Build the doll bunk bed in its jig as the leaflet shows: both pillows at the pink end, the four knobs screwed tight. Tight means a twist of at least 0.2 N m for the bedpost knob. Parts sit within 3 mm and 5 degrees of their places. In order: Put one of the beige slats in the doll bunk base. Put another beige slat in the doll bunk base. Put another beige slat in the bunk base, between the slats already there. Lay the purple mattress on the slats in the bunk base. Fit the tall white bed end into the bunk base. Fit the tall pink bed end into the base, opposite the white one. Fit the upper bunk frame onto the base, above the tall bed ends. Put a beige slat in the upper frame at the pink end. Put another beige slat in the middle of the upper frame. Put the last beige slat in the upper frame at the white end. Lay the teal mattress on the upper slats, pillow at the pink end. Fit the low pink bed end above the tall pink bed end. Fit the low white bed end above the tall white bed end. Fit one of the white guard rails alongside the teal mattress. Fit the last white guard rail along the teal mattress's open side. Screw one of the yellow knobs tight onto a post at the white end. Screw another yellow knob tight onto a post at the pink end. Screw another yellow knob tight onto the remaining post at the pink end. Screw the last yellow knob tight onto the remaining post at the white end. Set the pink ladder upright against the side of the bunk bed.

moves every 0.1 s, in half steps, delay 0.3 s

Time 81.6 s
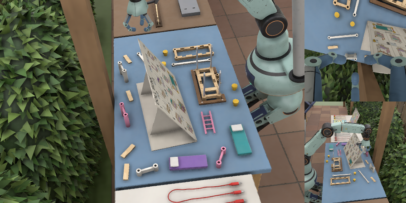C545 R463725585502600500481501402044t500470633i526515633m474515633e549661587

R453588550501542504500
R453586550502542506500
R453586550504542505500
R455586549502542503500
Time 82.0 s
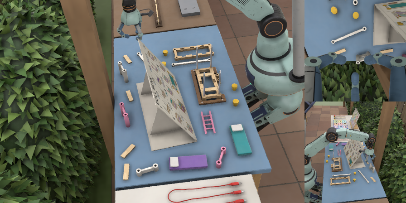C545 R452745597500600501449501414044t500470633i526515633m474515633e537673593

R456588548502542503500
R460588542502540503500
R465582536502536503500
R476562524502524503500
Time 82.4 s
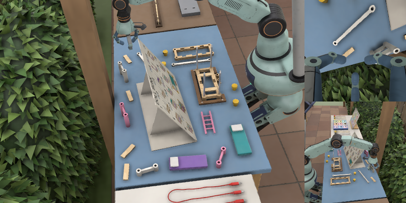C545 R443761607499600502427501432044t500470633i526515633m474515633e529684596

R489544512501512502500
R495520504
hold
hold
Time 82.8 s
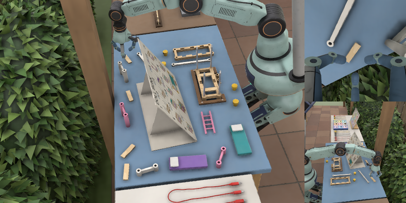C545 R436780615499600505412501453044t500470633i526515633m474515633e522703600

hold
R504512502
R505526503
R504536505500502500500
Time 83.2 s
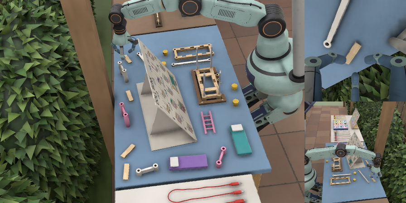C545 R436781616499600505411501454044t500470633i526515633m474515633e521703600

R501542504
R501538502
R500526500
R500512500
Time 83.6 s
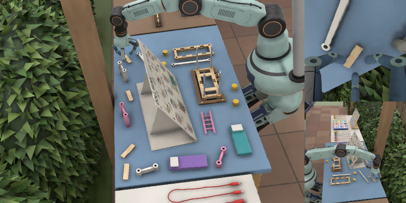C545 R436786616499600505411501454044t500470633i526515633m474515633e521704600

hold
hold
Rt500503500i496498501m505497500
hold
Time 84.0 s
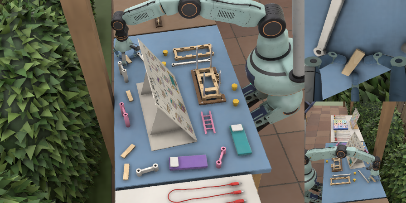C545 R437791616499600505411501455044t500470633i526515632m474515633e521706601

Rt500506500
Rt500505500i496498501m505497500
Rt500504500i496498501m505497500
Rt500503500i496498501
Rt500503500i496497501m505497500
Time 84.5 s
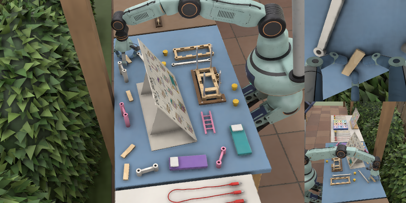C545 R436791616499600504411501455036t500473633i522513632m478512633e521706601

Rt500499499i496497500m500500499
Rt500498499i496497500
Ri496497499m499500499
Ri498499500
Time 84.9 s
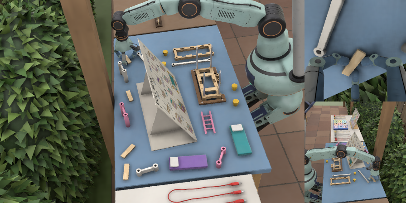C545 R436791616498600504411501455026t500477633i518511633m483510633e521706601

Rt500504499i499499499m503498499
Rt500506498i497498498m506497497
Rt500507497i495496496m507496496
hold
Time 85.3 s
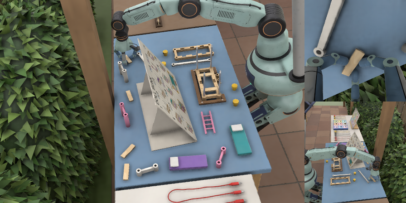C545 R437792616499600505411501455026t500475632i515509632m483510632e521706601

Rt500507498i495495497m504495498
Rm502495499
hold
hold
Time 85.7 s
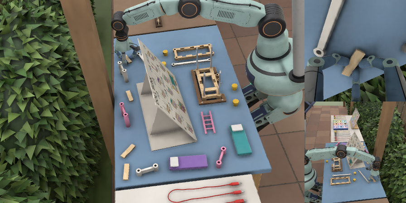C545 R437792616499600505411501455020t500477632i513509631m487510630e521706601

R500492500
R502480499t500506497i498494497m502494498
R511466494500498500500
R524454488500492500500
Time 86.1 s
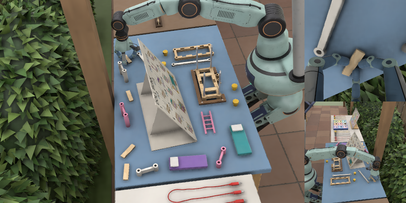C545 R437791616499600505411501455019t500478633i512509631m488509631e521706601

R548446477502484499500
R569448465502478499500
R584452458500474500500
R593460456499472498500t500507496i499494498m500494498
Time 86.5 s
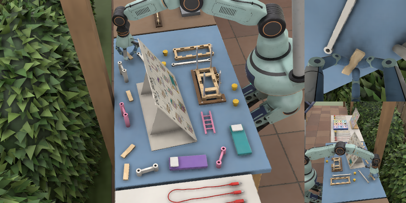C545 R442782614498600505414501449019t500477633i512509631m488509631e525692599

R593464454500472497500
R594466451500470497500
R591466451500470497500
R591466448500470497500t500506497i497496497m503496497
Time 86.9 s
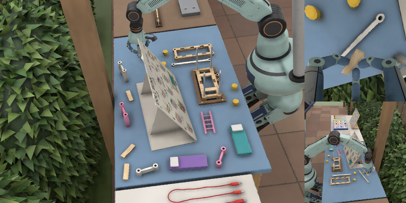C545 R461773604497600505426501433019t500477633i511509631m488509631e540669593

R590466446500472497500
R590466446500472497500
R590466446500470497500
R589466445500470497500
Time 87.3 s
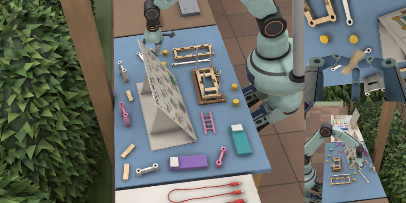C545 R481765593496600505443502418018t500477633i511509631m488509631e556655589

R588466443500472497500
R588464443500470497500
R586464441500470497500
R588466440500470497500
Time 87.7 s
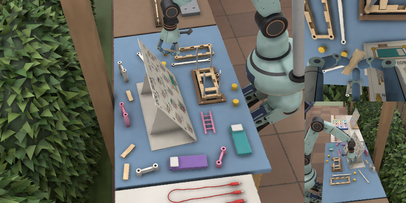C545 R498759582496600505459502409018t500477633i510509631m488509631e569647587

R586466441499470498500
R588466440499470498500
R588474440500470497500
R586490441500472497500
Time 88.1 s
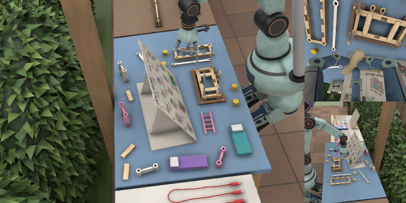C545 R519751568495600504483503401018t500477633i510509630m488509631e591639589

R570528450499476498500
R551568462499482498500
R528596478499490496500
R508604491
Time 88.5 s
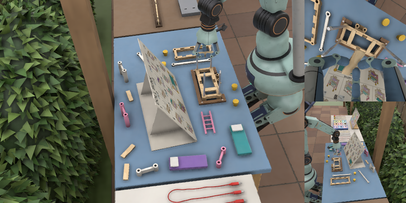C545 R537750556494600504504504400018t500477633i510509630m489509631e600638594

R500604497
R499592498498500501500i499495498
R499566498
R500544500
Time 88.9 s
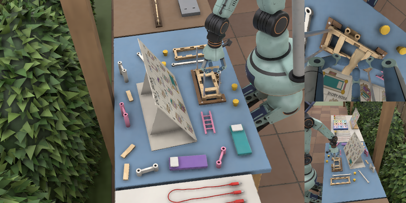C545 R541772553496600504508504400018t500477633i510509630m489509631e586641585

R500522500
hold
hold
R493502501500500497500
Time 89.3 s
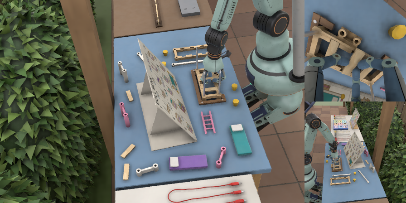C545 R541782553495600503508504400018t500477633i510509631m489509631e577644580

R484504502503500495500
R481504502505502493500
R486506501502502493500
R490506500
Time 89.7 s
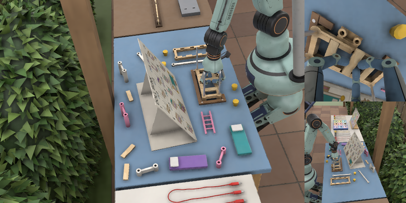C545 R539783554497600504508504400018t500477633i510509631m489509631e576645579

R496506501502500499500
R496504501501500502500
R494502499t500507497i500495499m502494497
R497502500499500506500
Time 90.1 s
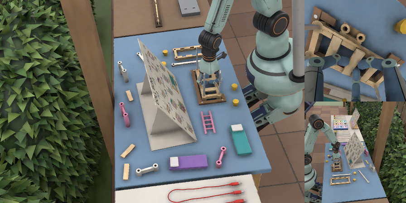C545 R537784554500600505507505400018t500477633i510509631m489509631e573646577

R499502498499500508500
R500502497
R502502496
R502502496498500501500
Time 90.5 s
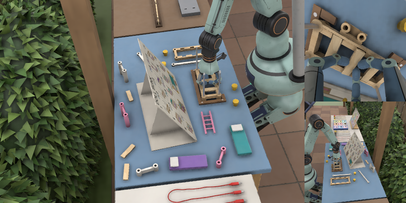C545 R536784554496600505507505400018t500477633i510509631m489509631e573646577

R502502499496500501500
R502504499493500498500
R502506499493500498500
R500506500494500499500
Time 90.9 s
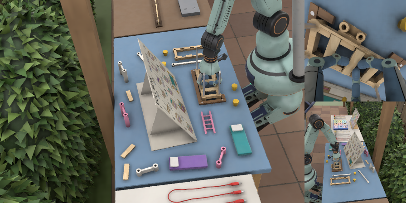C545 R536785553495600504507505400018t500477633i510509631m489509631e573646577

R500506503
R500506503
hold
hold
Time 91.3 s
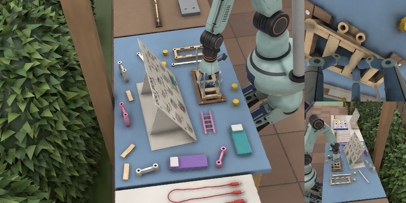C545 R537785553496600499507500400018t500477633i510509631m489509631e573646578

Rt500494503i498498501m502498501
Rt500493503i499496501m501496501
Ri500495501m501495501
Rt500495501i500495500m500495500
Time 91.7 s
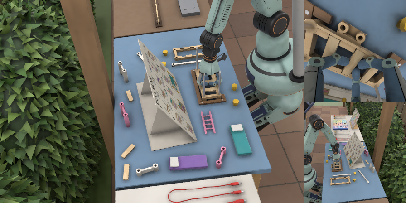C545 R537785553497600499507499400018t500477633i510509631m489509631e573646578

Rt500499500i500495500m501495500
Rt500501500i499496501
Rm502497501
hold
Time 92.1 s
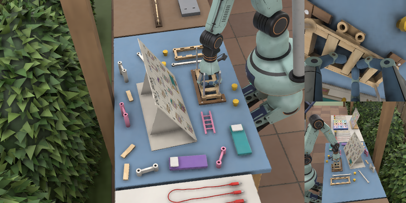C545 R537785553497600499507499400020t500469636i509506631m490506632e573646578

Ri498498501m503499501
hold
Ri497499501m503500501
Rm503500501
Ri498499500
R498502501i500499500m500499499
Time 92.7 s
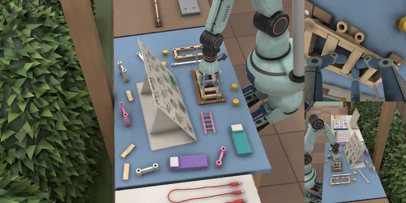C545 R537785553497600499507499400017t500471636i508506633m492505635e573646578

R499496498t500499502i502500500m498500499
R499490498t500496504i504502499m495501498
R500480500t500494506i505503499m494503499
R500470500500504500500t500493506i516509500m483509499
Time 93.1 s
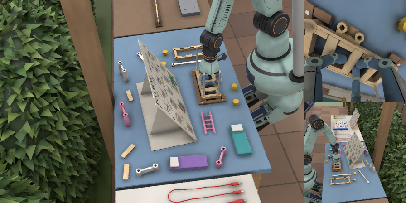C545 R537785553497600499507500400016t500471636i508506633m493506635e573646578

R500458500500512500500t500496500i515508500m484509499
R500434500500530500500t500501494
R500412500500546500500t500505490m494503499
R501400502499554498500t500506493
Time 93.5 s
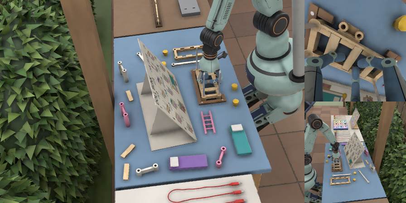C545 R537780553496600500505500400035t500464642i517511632m483511634e579644581

R500396500500558497500
R499394493500562497500
R496396483500562497500
R490406459499562498500
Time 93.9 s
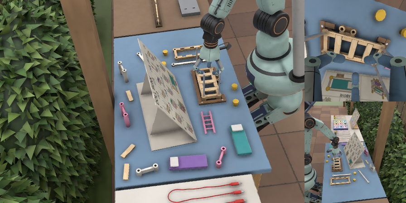C545 R537761553496600501471499404044t500469633i526515632m474515633e594639590

R483426434499560498500
R479454412499560498500
R474482400499560498500
R474502393499562498500
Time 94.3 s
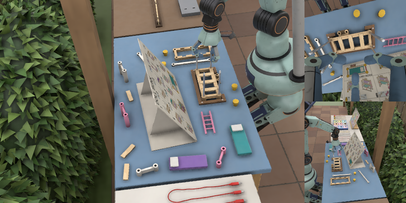C545 R536742548497600502436500423044t500470633i526515632m474515633e599638594

R475512395499560498500
R475516395497560500500
R474516393497560500500
R474516393497560500500
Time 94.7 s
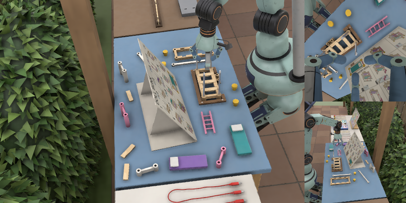C545 R530736525499600503407500464044t500470633i526515632m474515633e584642581

R475516395496560501500
R475516395496562501500
R475516395498560501500
R474516393498560501500
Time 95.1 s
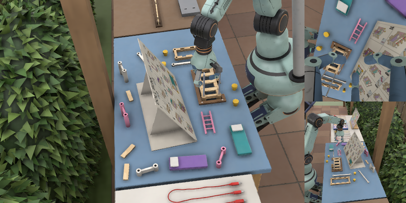C545 R524739503501600503400501509044t500470633i526515632m474515633e573649564

R475516395497560502500
R476520396496560501500
R476526396497560500500
R476540402498560501500
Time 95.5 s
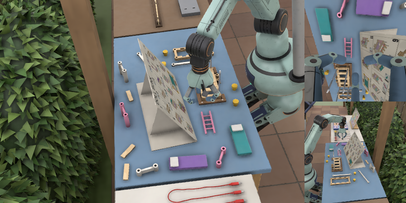C545 R518742480501600502414500552044t500470633i526515632m474515633e566661547

R479558412498560501500
R484580428497562502500
R487594449497560502500
R492598471498558501500
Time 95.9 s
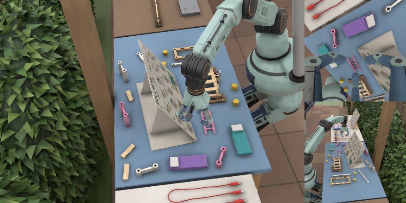C545 R513748459501600501446500584044t500470633i526515632m474515633e560682528

R494594487498550501500
R498572497498532501500
R500546500498516501500
R500522500
